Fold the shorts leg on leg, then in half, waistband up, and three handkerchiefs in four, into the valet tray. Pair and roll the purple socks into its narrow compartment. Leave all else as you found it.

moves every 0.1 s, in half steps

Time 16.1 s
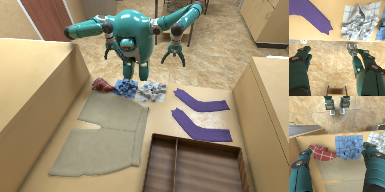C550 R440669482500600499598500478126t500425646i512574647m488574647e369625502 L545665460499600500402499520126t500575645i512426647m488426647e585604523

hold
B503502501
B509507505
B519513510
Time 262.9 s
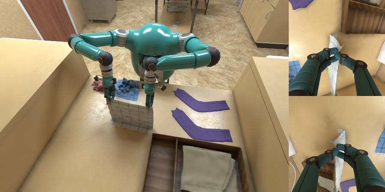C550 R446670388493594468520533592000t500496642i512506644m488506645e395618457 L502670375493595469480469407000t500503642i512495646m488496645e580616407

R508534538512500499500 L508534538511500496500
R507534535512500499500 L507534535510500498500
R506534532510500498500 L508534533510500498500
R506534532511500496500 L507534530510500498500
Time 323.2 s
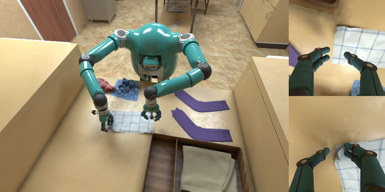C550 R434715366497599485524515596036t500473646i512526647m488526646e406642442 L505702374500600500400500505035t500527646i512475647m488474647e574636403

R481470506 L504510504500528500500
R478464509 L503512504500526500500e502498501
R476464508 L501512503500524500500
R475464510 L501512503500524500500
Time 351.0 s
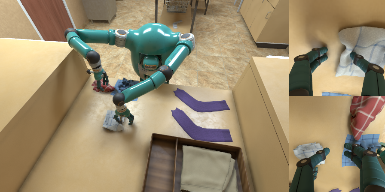C550 R426683425500600500521500598036t500473646i512526647m488526647e379621483 L461717377499600501401499510058t500543646i512468646m488468646e526648415

L495502502t500500501i500494500m500497500
L497504501t500498500
Lt500497500
L500504500500500500500t500496500i500501500
Lt500496500
Lt500495500i500502500
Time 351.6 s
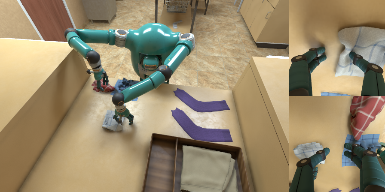C550 R426682425500600500521500598036t500473646i512526647m488526647e379621483 L460717377498600501401498510059t500540646i512463646m488465646e525648416

Lt500495499i500503500
Lt500495499
hold
Lt500497500
hold
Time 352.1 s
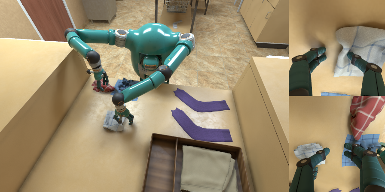C550 R426683425500600500521500598036t500473646i512526647m488526647e379621483 L460717377499600500400499510053t500535645i512464646m488465646e525648416

L499492502i500502501
L499476502498500499500t500499501
L496462503498500504500t500501500
L492458507497500510500t500502500i500499499
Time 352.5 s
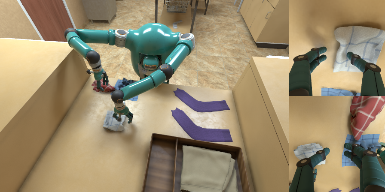C550 R426682425500600500520500598036t500473646i512526647m488526647e379621483 L460711378497600499401497510052t500535645i512466647m488465646e526646414

L486458511497500514500i500499499
L477460515497500514500
L469466518497500514500
L465470520497500514500
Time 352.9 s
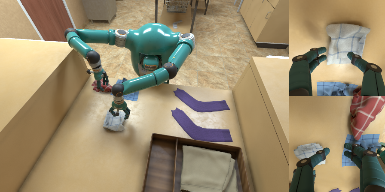C550 R426683425500600500521500598036t500473646i512526647m488526647e379621483 L454703381486599497401487510053t500536645i512465646m488465646e531641411

L474480516
L487490507500500504500
hold
L501502498
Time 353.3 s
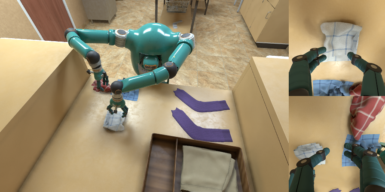C550 R426683425500600500521500598036t500473646i512526647m488526647e379621483 L451701383483599496402484510053t500536645i512465646m488465646e531640411

Lt500499500m500501500
R498502495500508500500 L513496500501494498500t500497500i500502500m500502500
R497504487500518500500 L533488497502484496500t500494500i500505500m500505500
R497506480500526500500t500499500i500501500m500501500 L550482494503476495500t500497500i500502500m500502500
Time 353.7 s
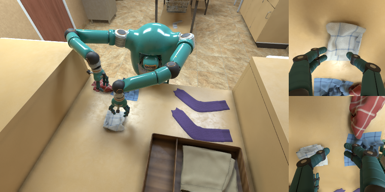C550 R425683423500600500529500596036t500473646i512526647m488526647e379621482 L456699382485599496401485502047t500532645i512468646m488468646e534639410

R496508478500528500500t500500499i500500499m500500499 L557480493504472496500t500492498i500507499m500507499
R495508475500530500500t500499500i500501500m500501500 L559478494504470496500t500498500i500501500m500501500
R495510475500532500500e507500481 L561478495504470496500t500496500i500504500m500503500
R496510473500534500500t500499500m500502500e507500481 L561480495505468494500t500500501i500500501m500500501
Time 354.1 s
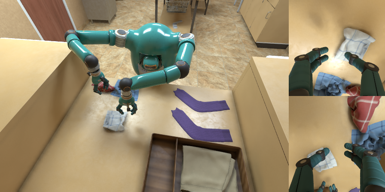C550 R424685419500600500547500588037t500472646i512527646m488527647e380622479 L467695381489599496402488483041t500529645i512471646m488471646e546635406

R495510470500534500500m500501500e508502479 L563482496507468495500t500496500i500504500m500504500
R494512468500536500500t500499500i500501500m500501500 L565484495504466496500t500499500i500501500m500501500
R494516468500536500500 L569490497504466496500t500501500
R496516469500536500500 L569490497504464496500
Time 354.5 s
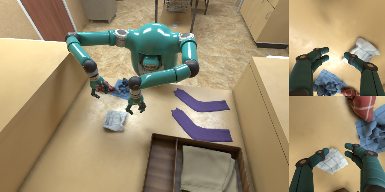C550 R423688411500600500571500570039t500471646i512528647m488528647e382623474 L483692380493600497411493456038t500527645i512473646m488472646e557632404

R499516466500534500500 L567488496504464497500i500501500m500501500
R503516463500534500500t500499500i500501500m500501500 L569490497504464497500
R506518462500536500500 L569492497504464497500
R508518462500536500500t500499500i500501500m500501500 L569492497504464497500t500498500i500501500m500501500
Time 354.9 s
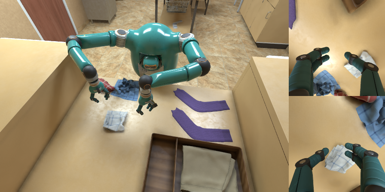C550 R424692404500600501587499549041t500470646i512528647m488528647e385625468 L498690380496600498426495433038t500528645i512473646m488473646e571629403

R511520461500536500500 L568492499504464497500t500494499i500504499m500504499
R514522460499534502500 L565492499501464498500t500499500i500501500m500501500
R514522460499534502500e523506464 L565494499501464498500
R515522461500534500500t500499500i500501500m500501500e524506465 L564496499504466497500t500502501
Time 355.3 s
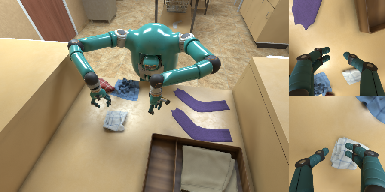C550 R426696395500600501597500525041t500470646i512529647m488529647e389627460 L512688379498600498446497416034t500526645i512475646m488475646e583627405

R517520462498532499500 L563496500504466497500
R518520460498530499500 L558494500501468498500
R519524463500530500500 L557498502501470498500
R519522463500528500500m500501500 L553498502503470499500
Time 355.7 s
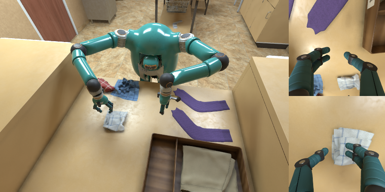C550 R430701387501600501600499502043t500469646i512529647m488529647e395630453 L525687380499600499468498405035t500527646i512475646m488475646e594626408

R518520464499526502500 L549498500504472497500
R513516475499518502500 L536500500501480498500
R505508489500508500500
L502500501
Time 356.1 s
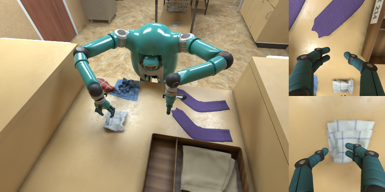C550 R433703382500600501600500491043t500469646i512529647m488530647e399633448 L531687380500600499479499402035t500527646i512475646m488475646e600626411

hold
L500500500
R501508498498500499500
R501522494499500497500m500499500
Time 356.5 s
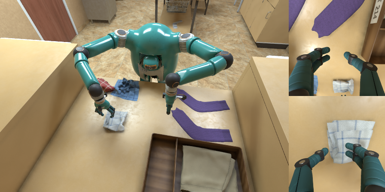C550 R433705382501600500600499491043t500469646i512529647m488530647e399633448 L531687380500600499479499402035t500527646i512475646m488475646e600626411

R499534493499500493500
R499538493499500493500
R498538495500500496500
R502536496499500497500e502514496
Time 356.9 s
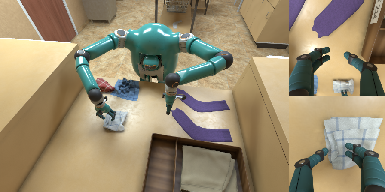C550 R432712381505600500600495491043t500469646i512529647m488529647e399638447 L531687380500600499479499402035t500527646i512475646m488475646e600626411

R502526501 Le497494501
R500512500
hold
hold
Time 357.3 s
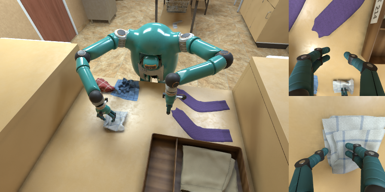C550 R433716381505600500599495491043t500469646i512529647m488529647e400639447 L531687380500600499479499402035t500527646i512475646m488475646e600625411

Rt500501500i500499500m500499500
Rt500503500i500498500m500498500
R502498501t500510498i500493499m500493499
Rt500504499i500497499m500497499
Rt500509497i500492498m500492498
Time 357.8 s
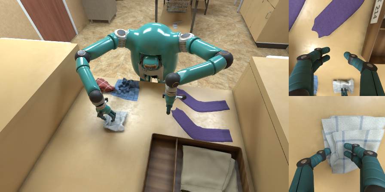C550 R433715381505600500599495491032t500476645i512525646m488525646e400639447 L531687380500600499479499402035t500527646i512475646m488475646e600625411

Rt500499501i500500501m500500501
Rt500499501i500501501m500500501
Rt500503500i500498500m500498500
Rt500501500i500499500m500499500
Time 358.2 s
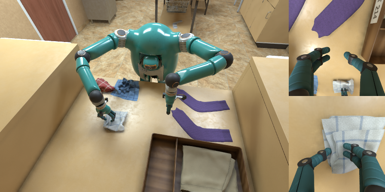C550 R433715381505600500599495491027t500478645i512523646m488522646e400639447 L531687380500600499479499402035t500527646i512475646m488475646e600625411

R503500499t500508498i500493498m500493498
Rt500499501i500498501m500499501
Rt500505499i500496499m500496499
Rt500500501i500499501m500499501
Rt500503500i500498500m500498500
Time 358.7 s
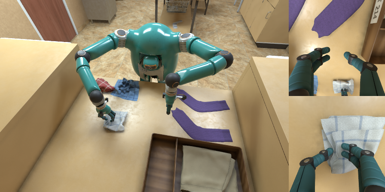C550 R433715381505600500599495491019t500482644i512519646m488519646e400639447 L531687380500600499479499402035t500527646i512475646m488475646e600625411

Rt500508497i500493498m500493498
Rt500501500i500499500m500499500
Rt500505499i500496499m500495499
Rt500497502i500502501m500501501
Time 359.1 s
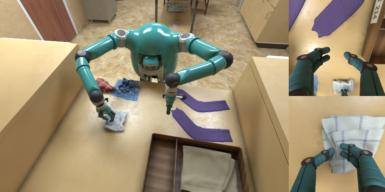C550 R433715381505600500599495491011t500487643i512515645m488515645e400639447 L531687380500600499479499402035t500527646i512475646m488475646e600625411

Rt500505499i500495499m500495499
Rt500497502i500500501m500501501
Rt500502500i500498500m500498500
R502500501t500499501i500499501m500499501
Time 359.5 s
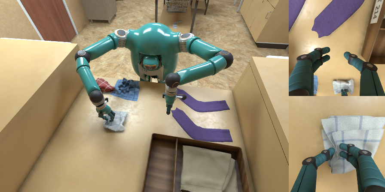C550 R433715381505600500599495491010t500486645i512514646m488514646e400639447 L531687380500600499479499402035t500527646i512475646m488475646e600625411

Rt500504498i500497499m500497499
Rt500511495i500492497m500492497
Rt500499501i500501501m500501501
R501500498t500501500i500498500m500498500
